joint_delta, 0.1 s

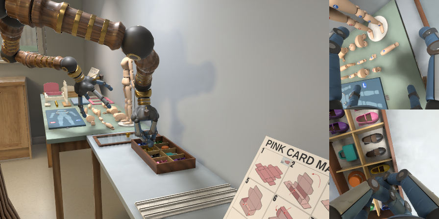R joints 14 75 -114 88 72 -79 -45, 615 -11 56, 1 -23 -97, -58 79 -19, 0, tips 0 35 113, -10 -1 159, -1 -8 138, -20 0 179. L joints 107 69 -129 144 8 -81 165, 447 467 180, 52 35 -78, 45 -89 -10, 195, tips 0 110 179, 110 0 179, 0 -110 179, -110 0 179. Torso joints 460. Base. Camera 278 -1301 500, 30 93 -21, 95 -31 0

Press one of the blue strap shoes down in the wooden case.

R515476532498487503647500t500499506i489501487m500493490r499500501 B500500500
